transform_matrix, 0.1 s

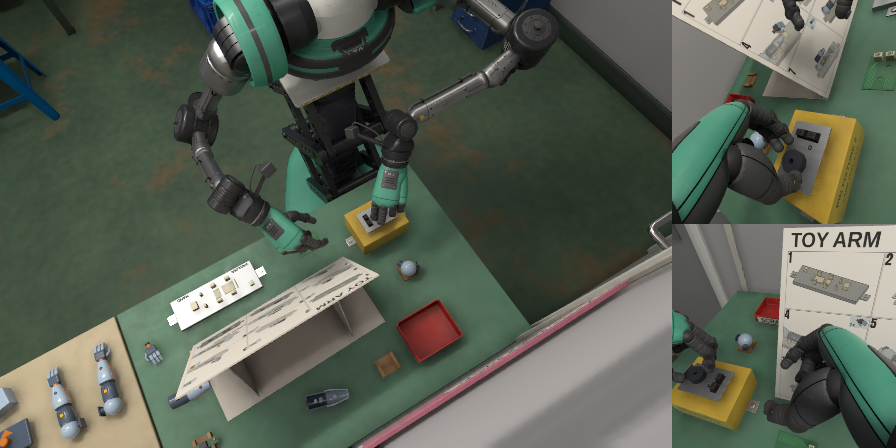R 404 -260 153, 1 65 -76, 100 -1 0, 26, tips 15 18 124, 15 75 125, 6 43 74, -10 40 66, -21 39 60. L 410 -93 103, 1 1 -100, -73 68 0, 31, tips 15 -25 124, 24 -71 126, 6 -70 125, -10 -40 66, -22 -39 59. Base. Camera 789 -367 1070, -38 15 -91, 49 87 -6
right matrix: 0.001 1.000 0.007 0.404 0.760 -0.006 0.649 -0.260 0.649 0.005 -0.760 0.153; gripper: 0.026; thumb: 0.015 0.018 0.124; index: 0.015 0.075 0.125; middle: 0.006 0.043 0.074; ring: -0.010 0.040 0.066; little: -0.021 0.039 0.060
left matrix: -0.679 -0.734 0.010 0.410 -0.734 0.679 0.009 -0.093 -0.013 -0.001 -1.000 0.103; gripper: 0.031; thumb: 0.015 -0.025 0.124; index: 0.024 -0.071 0.126; middle: 0.006 -0.070 0.125; ring: -0.010 -0.040 0.066; little: -0.022 -0.039 0.059
base: 0.000 0.000 0.000

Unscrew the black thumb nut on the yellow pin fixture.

right matrix: 0.002 1.000 0.010 0.404 0.760 -0.008 0.650 -0.260 0.650 0.006 -0.760 0.154; thumb: 0.015 0.019 0.125; index: 0.015 0.076 0.125; middle: 0.006 0.044 0.074; ring: -0.010 0.041 0.066; little: -0.021 0.039 0.059
left matrix: -0.678 -0.735 0.012 0.411 -0.735 0.678 0.003 -0.093 -0.011 -0.006 -1.000 0.095; gripper: 0.033; thumb: 0.015 -0.023 0.125; middle: 0.006 -0.071 0.125; ring: -0.011 -0.040 0.066; little: -0.021 -0.038 0.060
